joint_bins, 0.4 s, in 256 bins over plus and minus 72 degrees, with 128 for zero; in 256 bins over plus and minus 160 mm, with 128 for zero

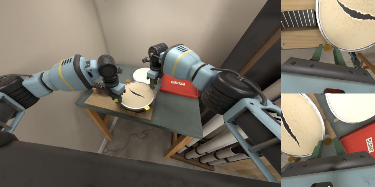R joints 105 -3 -85 41 -97 89 159, 618 -8 77, 0 0 -100, 91 -42 0, 37. L joints 96 41 -78 106 80 -96 -141, 472 185 77, -1 0 -100, -42 -91 0, 37. Torso joints 451. Base. Camera 165 11 501, 65 9 -75, 14 -99 0

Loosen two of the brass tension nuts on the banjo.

128 127 127 127 128 128 128 0 128 128 128 128 128 128 129 0 128 128 128 128
